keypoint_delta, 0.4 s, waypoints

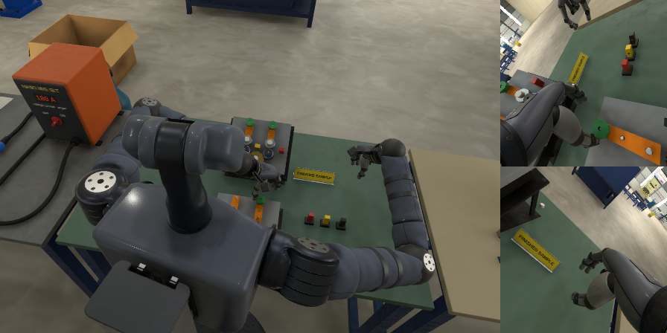R 413 805 731, 0 100 0, 1 0 100, 48, tips 15 15 124, 24 78 126, 6 78 125, -10 40 65, -21 39 59. L 90 847 657, 0 100 0, -81 0 -59, 71, tips 15 2 124, 24 -84 126, 6 -84 125, -10 -40 66, -22 -39 59. Base. Camera 938, 3 74 67, 100 -4 0

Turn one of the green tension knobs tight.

R500500500501501496501500505t500499500i500501500m500500500r500500500l501500499 L527500479511501509490500493t498486500i500500500m500501500r500500500l501500499 B500500500
